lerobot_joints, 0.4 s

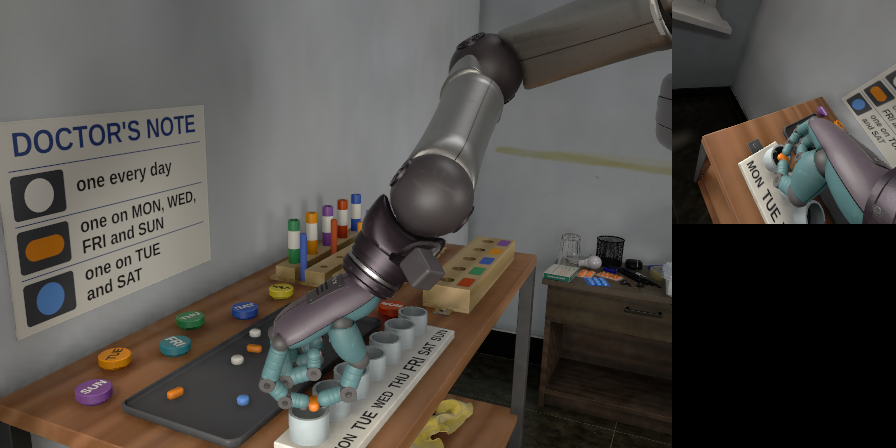R joints 32 108 64 108 25 -61 -98, 481 205 36, 0 0 -100, 95 32 0, 0, tips 18 35 106, 19 56 107, 7 44 65, -10 42 57, -22 41 52. Torso joints 805. Base. Camera 320 747 362, 24 -94 -24, -97 -25 0
{"j1.pos": 31.8, "j2.pos": 107.8, "j3.pos": 63.7, "j4.pos": 107.6, "j5.pos": 25.2, "j6.pos": -61.3, "j7.pos": -98.4, "grip.pos": 0, "thumb_x.pos": 17.6, "thumb_y.pos": 34.9, "thumb_z.pos": 105.9, "index_x.pos": 18.6, "index_y.pos": 56.3, "index_z.pos": 107.5, "middle_x.pos": 6.6, "middle_y.pos": 44.3, "middle_z.pos": 64.5, "ring_x.pos": -9.8, "ring_y.pos": 41.9, "ring_z.pos": 57.5, "little_x.pos": -21.7, "little_y.pos": 40.8, "little_z.pos": 52.3, "t1.pos": 804.8, "forward.pos": 0.0, "left.pos": 0.0, "turn_left.pos": 0.0}

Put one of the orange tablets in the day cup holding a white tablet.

{"j1.pos": 32.7, "j2.pos": 106.8, "j3.pos": 63.8, "j4.pos": 107.7, "j5.pos": 26.1, "j6.pos": -60.5, "j7.pos": -99.0, "grip.pos": 16, "thumb_x.pos": 17.6, "thumb_y.pos": 25.3, "thumb_z.pos": 106.8, "index_x.pos": 17.4, "index_y.pos": 67.7, "index_z.pos": 107.6, "middle_x.pos": 6.6, "middle_y.pos": 43.8, "middle_z.pos": 68.5, "ring_x.pos": -9.8, "ring_y.pos": 40.9, "ring_z.pos": 60.0, "little_x.pos": -21.7, "little_y.pos": 40.8, "little_z.pos": 54.3, "t1.pos": 804.9, "forward.pos": -0.1, "left.pos": -0.2, "turn_left.pos": 0.0}
